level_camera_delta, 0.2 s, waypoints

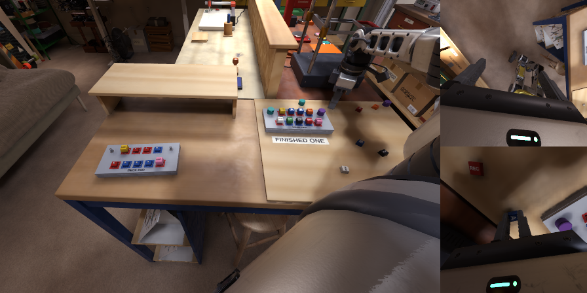R 401 404 559, 0 100 0, -50 0 -87, 17. L -422 119 -64, 0 100 0, 62 0 78, 110. Base. Head -34 49. Camera 434, 0 75 66, 100 0 0

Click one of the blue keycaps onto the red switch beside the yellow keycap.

R492473496500488500491 L500500500 B500500500
